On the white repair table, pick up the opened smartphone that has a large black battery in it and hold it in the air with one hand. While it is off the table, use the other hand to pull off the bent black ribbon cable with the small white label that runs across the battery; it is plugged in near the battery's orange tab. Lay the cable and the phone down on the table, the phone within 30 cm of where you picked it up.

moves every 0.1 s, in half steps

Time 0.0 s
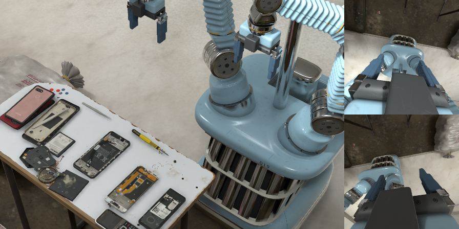C546 R485768582500600500422500562094e534741637 L557758534500600500422500562094e625740542

R502498500 L502498502
R498502482496500502500
R491508455491500507500
R482514424485500512500
R477520400481500514500
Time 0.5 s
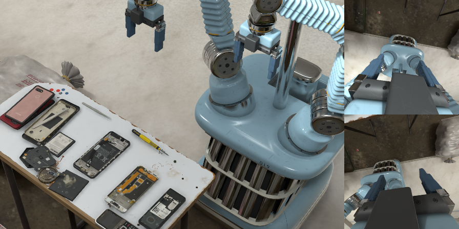C546 R482770572495600494422500562094e531741636 L557758534500600500421500562094e625740542

R473522386478498517500
R473524382478498519500
R473522382476500519500
R473522380476500519500
R473522382476500517500
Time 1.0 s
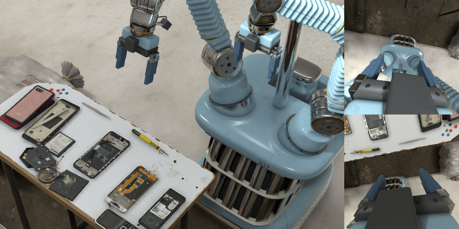C546 R475777544481595477421500562094e516745629 L557758534500600500421500562094e625740542

R473522382476498519500
R473520380476498519500
R475520382476498519500
R476516396478500517500
R483512417481500512500e467522459
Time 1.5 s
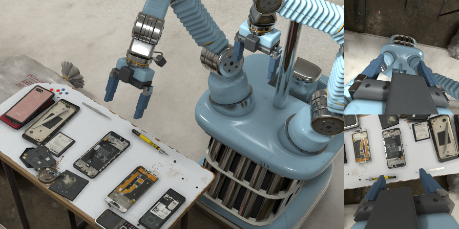C546 R469783517469586460421500561094e504750617 L557758534500600500421500562094e625740542

R488506449489500509500
R495502476
hold
R502496500498500500500
hold
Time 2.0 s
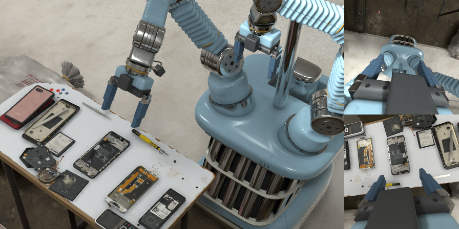C546 R468783512467584457421500561094e502752613 L557758534500600500421500562094e625740542

hold
hold
hold
R500494502
hold
R502494502
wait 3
R492506485
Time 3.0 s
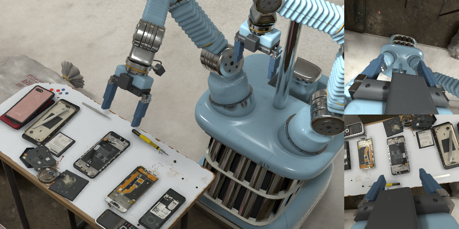C546 R468783512467584457421500561094e502752614 L557758534500600500422500562094e625740542

R482516466
R475526452
R474530450
R475532456
R478534464498498502500
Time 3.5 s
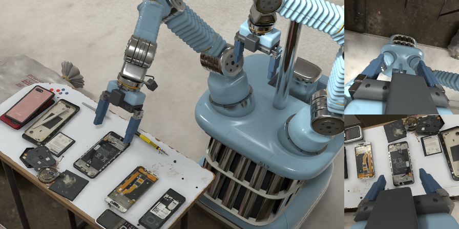C546 R462790502467584457421500561094e496758603 L557758534500600500422500562094e625740542

R488530481
R497524492
R502514500
R502508502
hold
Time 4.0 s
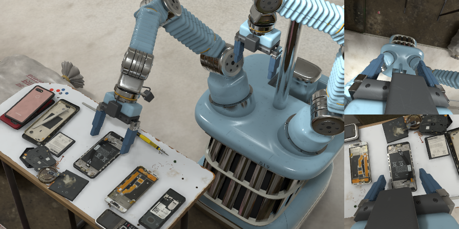C546 R461795499467584456420500561094e495759602 L557758534500600500421500562094e625740542

hold
hold
R500506500500502500500
R500516502502502498500
R500516502
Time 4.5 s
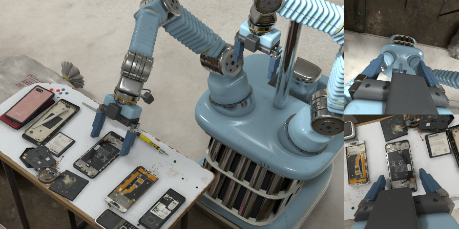C546 R460798499467584457421500561094e495759602 L557758534500600500422500562094e625740542

R500508502
R502502500
hold
hold
R502498502500500500460
R502498502500500500460
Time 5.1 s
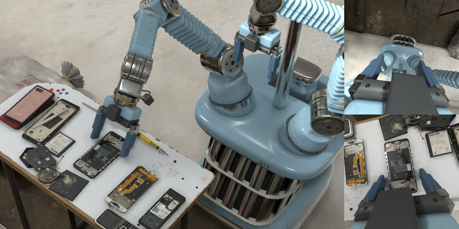C546 R460799499467584457421500561094e494759602 L557758534500600500422500562094e625740542

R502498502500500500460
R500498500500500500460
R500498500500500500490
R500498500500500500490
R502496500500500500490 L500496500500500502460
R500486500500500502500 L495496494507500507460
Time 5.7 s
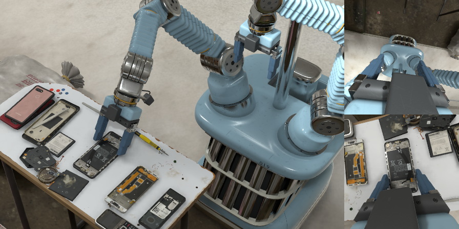C546 R460799499467584457421500561075e494759602 L557758534499600500422499562087e625740542

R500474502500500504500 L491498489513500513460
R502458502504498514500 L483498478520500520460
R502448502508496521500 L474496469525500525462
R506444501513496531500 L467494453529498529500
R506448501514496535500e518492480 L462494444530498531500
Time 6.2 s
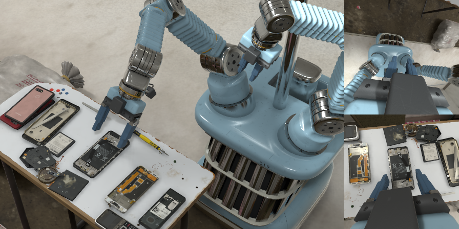C546 R461789500455581462421484559075e498757600 L551757526481596520424473559028e627741539

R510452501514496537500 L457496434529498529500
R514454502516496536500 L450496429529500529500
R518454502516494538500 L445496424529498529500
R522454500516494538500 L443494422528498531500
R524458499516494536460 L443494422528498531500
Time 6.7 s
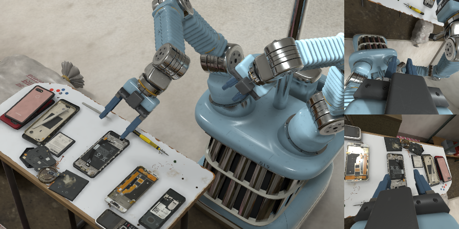C546 R464778500433568469428453551065e504755597 L538757508459581542434442548028e619744530

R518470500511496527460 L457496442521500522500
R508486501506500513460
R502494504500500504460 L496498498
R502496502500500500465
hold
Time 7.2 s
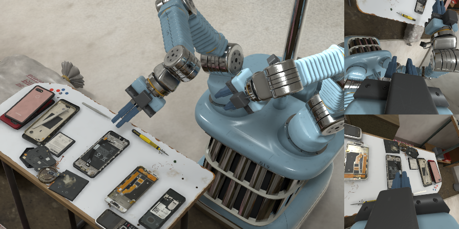C546 R466776499428562470432444548000e506754596 L534757503453575547438434544028e614747525

hold
R500498502
R498500502498500496540
R496506502495502489540
R492512503492502479540
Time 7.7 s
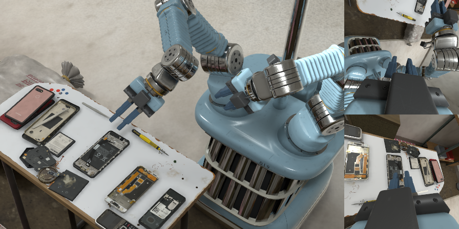C546 R466777500431565470430449550025e506754596 L534757503453575547438434544028e614747525

R490518501487504471540
R488522501484504466540
R486522504484504464540
R486522504486504463533
R488522501484504464500
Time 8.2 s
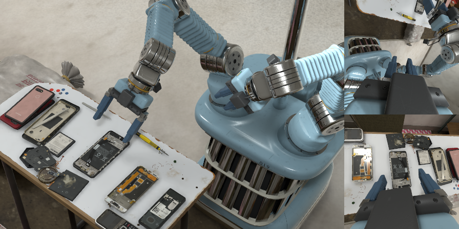C546 R462783500451579463421477557094e501756598 L534757503453575547438434544028e614747525

R488530501484504466500
R488538503484504466500
R490544503489502471500
R494546503
R500538500497500494500
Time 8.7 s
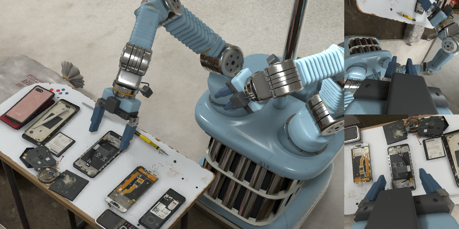C546 R460793500467584457420500560094e496758602 L534757503453575547438434544028e614747525

R502524502
R502510502
hold
hold
hold
R502508500
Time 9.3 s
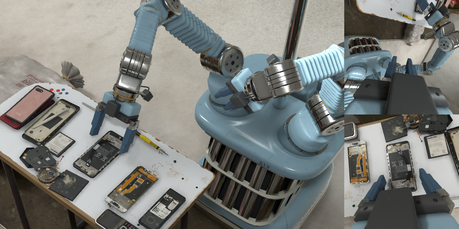C546 R460796500468584456420501560094e495758603 L534757503453575547438435544028e614747525

R502518500502500502500e490508499
R500518502
R500510502
hold
hold
hold
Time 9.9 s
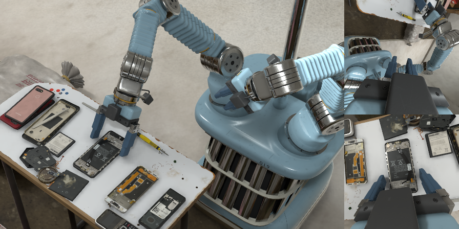C546 R460799500467584456420500560094e494759604 L534757503453575547438435544028e614746525

R500502502500500500460
R500502502500500500460
R502502500502500500460
R504502498502500500460
R502500500502500500490
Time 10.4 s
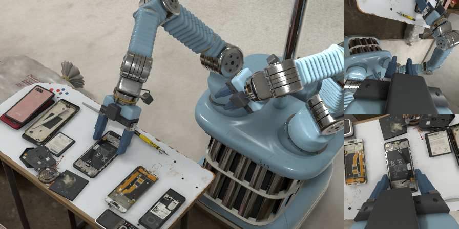C546 R460799500467584457420500560075e494759604 L534757503453575547438435544028e614746525

R500488500500498502490 L498496498505500506500
R500474500502498504490 L495494494509500509500
R502452502506498513500 L491494489516498514500
R504442502508496521500 L486492485518498516500
R504436502511496531500 L481492478520498518500
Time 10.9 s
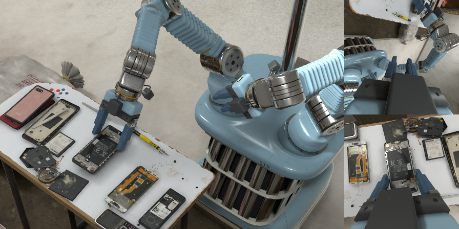C546 R460792500462583459419492559075e496758602 L532756501447567553444426537028e615747523

R504438502514494535500 L477492472520500520500
R508440503516494536500 L474492467520500520500
R512444503516494536500 L472492465520498520500
R516448500516494538500 L468492463520498520500
R518450500516494538500 L466494462520498520500
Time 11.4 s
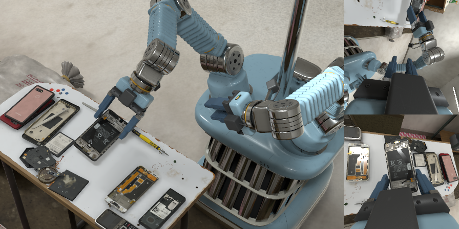C546 R462779500440573467424461551075e503755597 L525755492438547562456413523028e610752515

R520452500516494536500 L464494462520498518500
R524452499516492536500 L464492464520498518500
R526454499516492536500 L462492466520498520500
R526458499516494536500 L462494466520498520500
R528460499516494536500 L462494470520498520500
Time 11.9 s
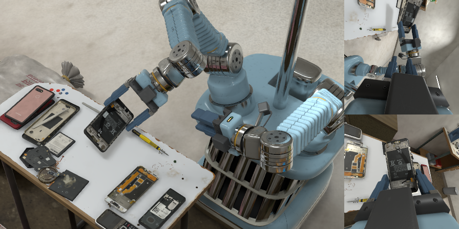C546 R468768500422556472438433540075e509752595 L516754483431526568470405507028e602762505

R530462499516494538500e515498488 L465494474520498520500
R530462499516492538500 L466494480520498520500
R530464499516494536500 L466496482520498518500
R532466498516494536500 L464496486522498518500
R532468497516494536500 L467494490522498520500
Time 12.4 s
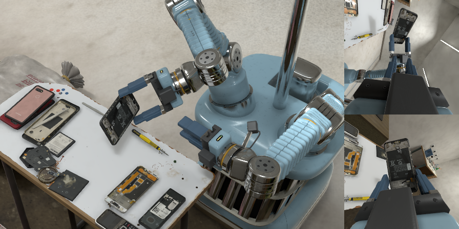C546 R475760499409533473461412526075e513751593 L507753477428503569486402490028e596771499

R530472497516492536500 L469496495520498520500
R530472497514492537500 L472496499520498520500
R530474499514494537500 L474496503520498518500
R528476499516494536500 L476496503520498518500
R526478497516494536500 L478496504520498518500
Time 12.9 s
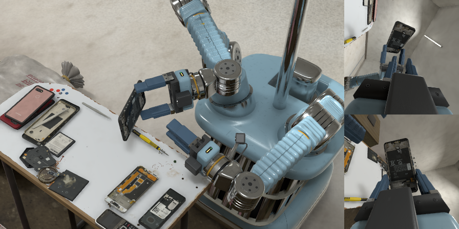C546 R482754498405507470489401511075e517750592 L500753476429480567501404472028e595774497

R524480497516494536500 L481496508520498520500
R524480497516494536500 L485496510520500520500
R522482500516492536500 L487494509520500520500
R518484500516492536500 L489494507520498518500
R516486498514494537500 L493494507518498518500
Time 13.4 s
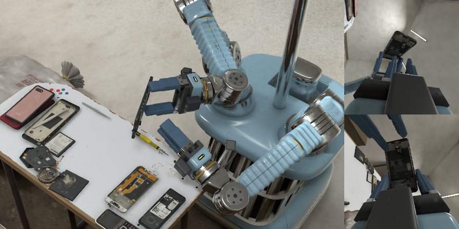C546 R487751497408483464519402498075e518748594 L496752478433457561517412456028e595775496

R512490499511496531500 L497494506516498514500
R508492499509496523500 L498496504513500511500e494504501
R504494502506498513500 L498494504507500507500
hold
hold
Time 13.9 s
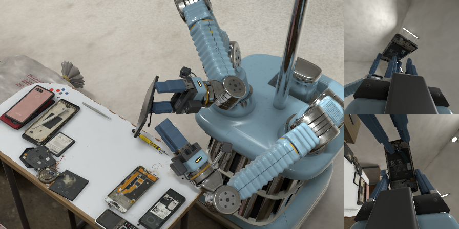C546 R489750496413470460536407492075e518748595 L496752478437446556524418449028e594775496

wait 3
L502496504
L502494504
L502494504
hold
hold
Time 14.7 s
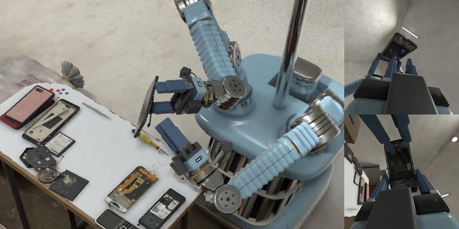C546 R489750496413470460536407491075e518748595 L496751479437446556525418449028e595775496

L491490511502500500500
L482482518
L476478523502500498500
L478480519502500498500
L484484516
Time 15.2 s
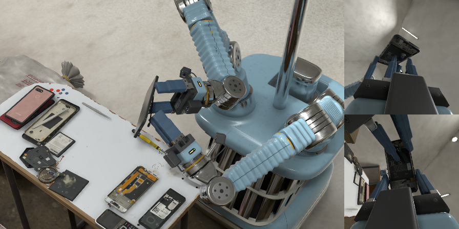C546 R489750496413470460536407491075e518748595 L491748482437446555524418448028e593774498

L489488511502498500500
L495492507
hold
hold
hold
L500498502500500500472
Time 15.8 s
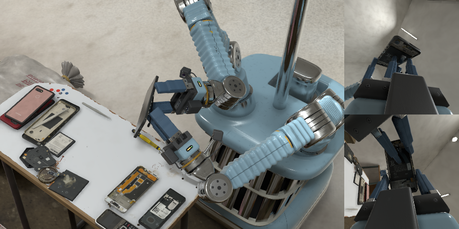C546 R489750496413470460536407491075e518748595 L490747483436446555524419447027e592774498

hold
hold
hold
hold
hold
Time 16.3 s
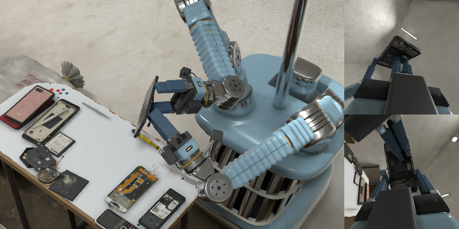C546 R489750496413470460536407492075e518748595 L490747483436446554524419447009e592774498

L504496502500498500500
L508498501502492500500
L512500501504488500500
L514502502506486497500
R500496502 L518504500504488498500
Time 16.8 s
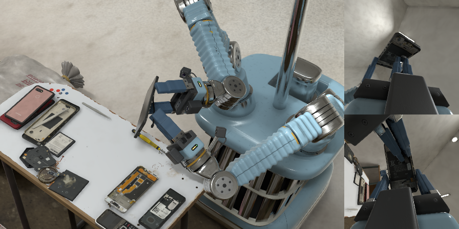C546 R489750496413470460536407491075e518748595 L492748483432445548528420447009e597770500

L526506499502490498500
L530510497
L530510499
L524506497
hold
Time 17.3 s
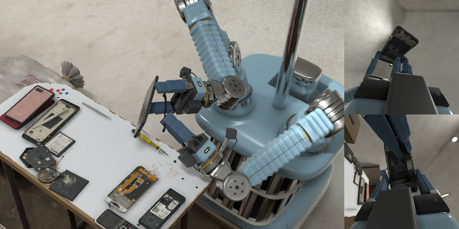C546 R489750496413470460536407491075e518748595 L498751482430445545529420447009e604766500

hold
hold
hold
R498498502495500492500 L500498502505498493500
R494500505492502483500 L500500500508496483500
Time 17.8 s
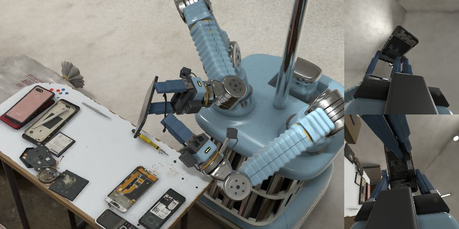C546 R489750496412472461533406493075e518748595 L498751482428446543527421446009e605765501

R490502505487504471500 L500502498511496475500
R489504505484506466500 L500504496515494468500
R485508506482508464500e493508487 L500508496516494464500
R481510508482508462500 L502506498516494464500
R477512507482508462500 L502510498514494464500
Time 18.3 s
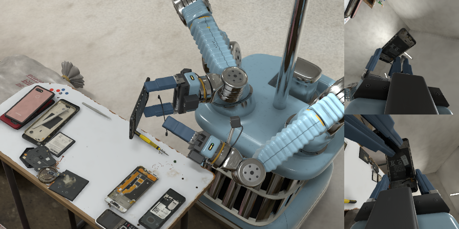C546 R485752497405495468503400505075e517749593 L498753481414463534508423436009e612758506

R477512507482506462500 L504510498514494464500
R475514507482506462500 L506512495516492464500
R473514507482506462500 L506514495516492464500
R471518507482508462500 L506518495514494464500
R470520505482508462500 L508520495514494464500
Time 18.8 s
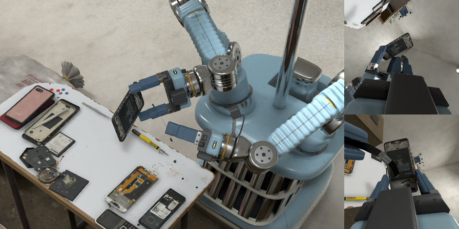C546 R478757498406522473472406520075e516750592 L499757479404486526490433427009e617753513

R469522507482508462500 L510522495516494464500
R469524507482506464500 L510524495516494464500
R471526507482506464500 L510526495516494464500
R470528505482508462500 L508526497514492464500
R470530505482508462500 L510528497514492464500
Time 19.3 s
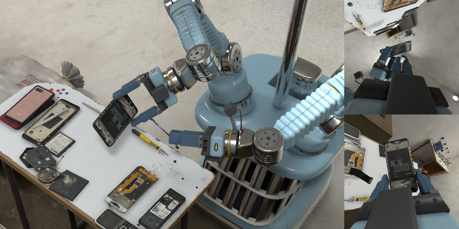C546 R471764499416548473445424536075e512751593 L501764478403512520476448418009e620750517

R470532505482506462500 L511532495514492464500
R472536505482506462500e471512509 L512536497516494464500
R474538505482506462500e469514507 L512536497516494464500
R476540505482508464500 L512538497516494464500
R478542504482508462500 L512542497516494464500
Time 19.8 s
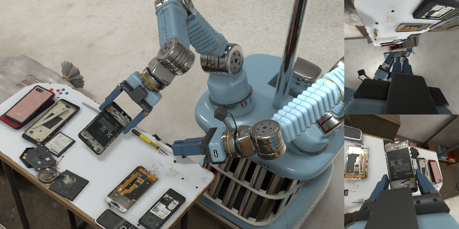C546 R465773500431566469429448548075e506754596 L504773476409536518469466411009e618749519

R482542502482506462500 L510544501516494464500
R484546502482506462500 L510546501516494464500
R486548502482506462500 L510550501514494464500
R490552501482508462500 L512552499514494464500
R494554501484508464500 L510554501514494466500
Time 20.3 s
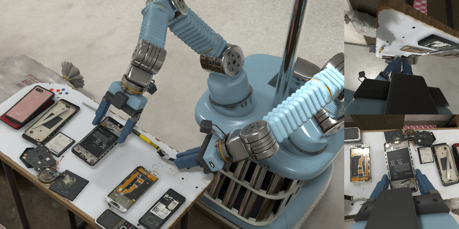C546 R460787500456581461420485559075e499757600 L506787476424561521467491406009e611750519

R498554500487506469500 L508552503513494470500
R500548502490504479500 L506548501510496481500
R500542502493502487500 L502544502505498487500
R502530502 L502532502
R500518502 L502520502
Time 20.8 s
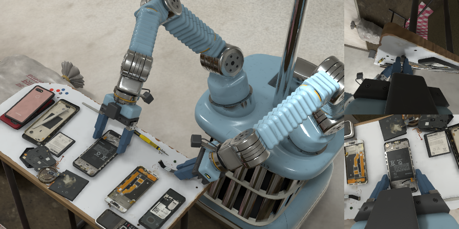C546 R460799500467584457421500561075e495758604 L507798476432569523469500405009e606752518

R502508502 L502508500
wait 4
R500496502 L500498502
hold
hold
hold
R502498500500500500520 L500498502500500500517
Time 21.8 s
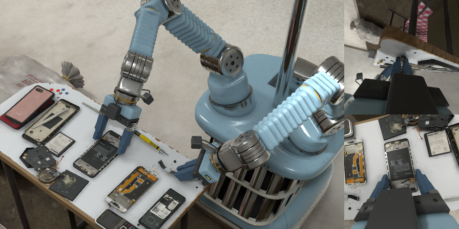C546 R460799500466584457421500561075e495758604 L507798476432569523469500405010e606752517

hold
hold
hold
R502492502 L502492500
R502480504 L506480499
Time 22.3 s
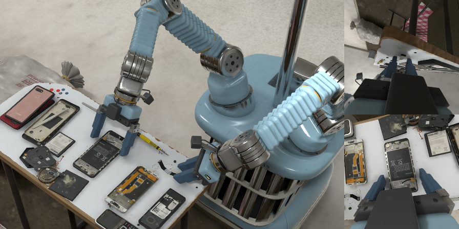C546 R460799500467584457421500561094e495758604 L507798476432569523469500405026e606752517

R507460509 L514460496
R512438517 L523440493
R517424522 L533428490
R521418526 L541426487
R523424526 L543434487
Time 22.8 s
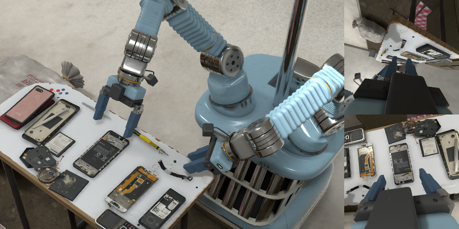C546 R464783505467584456421500561094e499755606 L514784474432569522469500405026e609751518

R521432524 L539442488
R516448518 L531454491
R507470511 L518474496
R503488506
L500496502
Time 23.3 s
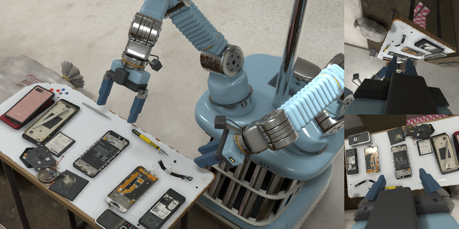C546 R466775508467584457421500561094e502753607 L519776472432569523469500405026e611750518

hold
hold
hold
hold
hold
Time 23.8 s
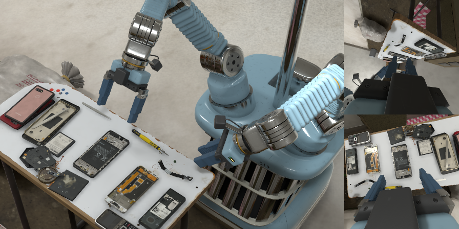C546 R466775508467584457421500561094e502753607 L519776472432569523469500405026e611751518

hold
hold
hold
hold
hold
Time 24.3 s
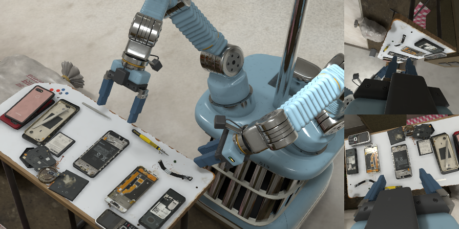C546 R466775508467584457421500561094e502753607 L519776472432569523469500405026e611751518

done
